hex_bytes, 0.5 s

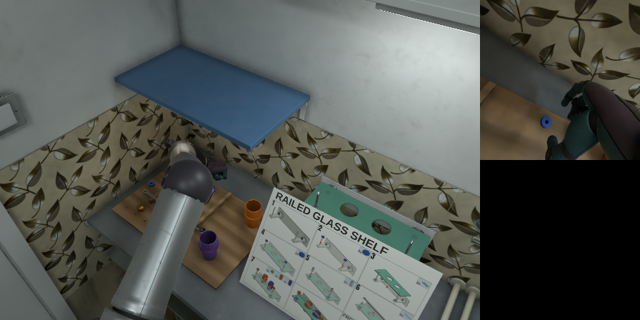R -91 915 885, 0 100 0, 70 0 72, 36, tips 16 12 115, 15 81 116, 6 44 74, -10 41 66, -21 39 60. Base. Camera 1834, 0 68 74, 100 0 0

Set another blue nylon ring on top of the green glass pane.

80C81084480980EBE4D0F81285C7EB80F78C7E78007F38017F38008017FD7F2800800800800
